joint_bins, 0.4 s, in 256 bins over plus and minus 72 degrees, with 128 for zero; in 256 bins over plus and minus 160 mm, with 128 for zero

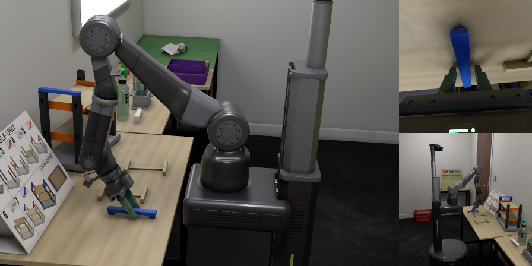R joints -8 61 105 7 44 4, 337 -7 801, -51 2 -86, -4 -100 0, 36. Torso joints 525. Base. Camera 36 1462 1669, 7 -92 -37, -100 -8 3

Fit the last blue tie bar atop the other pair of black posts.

128 128 128 128 128 128 0 128 128 128 128
